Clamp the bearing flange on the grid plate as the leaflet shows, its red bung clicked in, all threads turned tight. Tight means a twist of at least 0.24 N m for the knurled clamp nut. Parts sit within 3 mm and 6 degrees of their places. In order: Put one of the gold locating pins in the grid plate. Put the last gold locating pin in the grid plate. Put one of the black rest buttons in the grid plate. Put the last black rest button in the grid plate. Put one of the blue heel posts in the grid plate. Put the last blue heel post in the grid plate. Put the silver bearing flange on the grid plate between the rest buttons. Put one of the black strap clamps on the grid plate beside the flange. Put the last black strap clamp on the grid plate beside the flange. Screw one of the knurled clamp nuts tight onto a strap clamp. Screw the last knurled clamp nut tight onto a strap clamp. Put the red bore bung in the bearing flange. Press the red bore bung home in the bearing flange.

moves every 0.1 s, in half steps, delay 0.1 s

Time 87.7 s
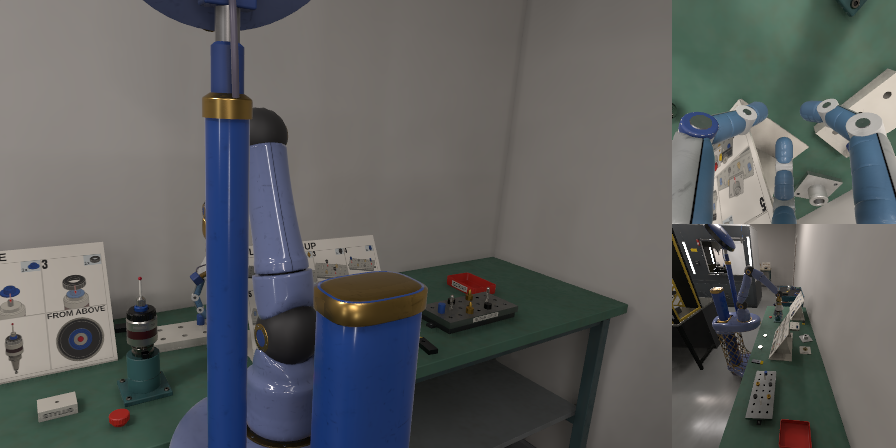C513 R433623529499600501433499574035t500475646i522512647m478513646e468514471

R426514569
R450518591
R467520605
R477520608502500501500
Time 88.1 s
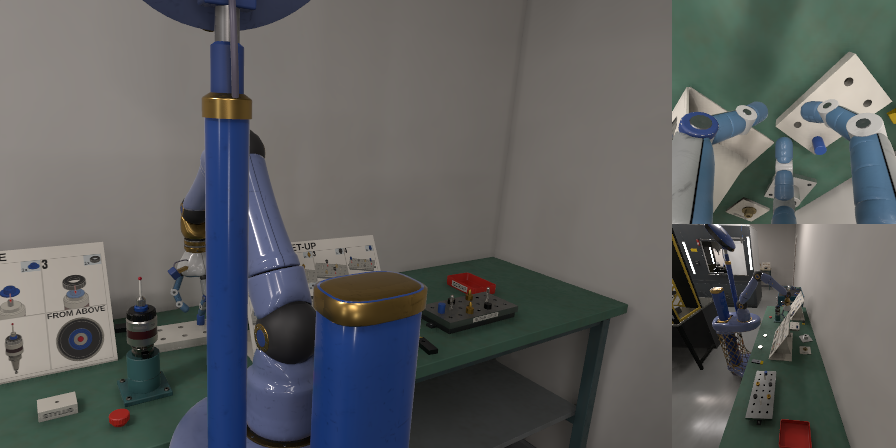C513 R420627547500600499433500574035t500475646i522513647m478513646e457526486

R478518607
R480518603
R483520595
R490524565502500501500
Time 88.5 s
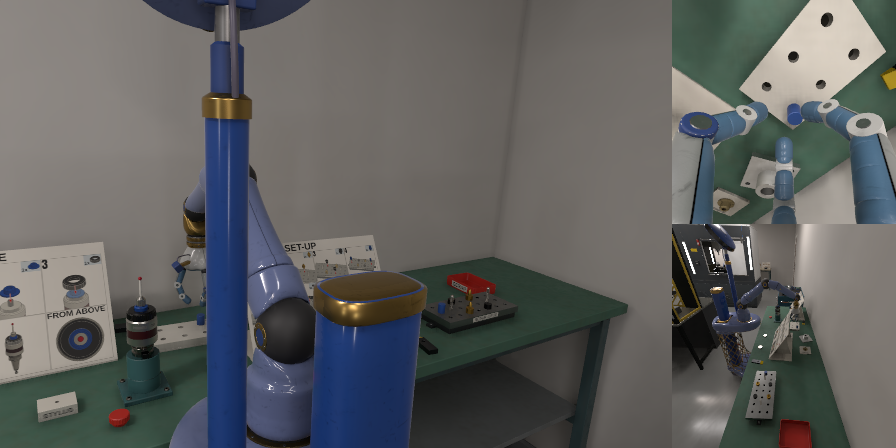C513 R414631569500600499433501574035t500475646i522513647m478513646e452542501

R497526536
R500516514
hold
hold
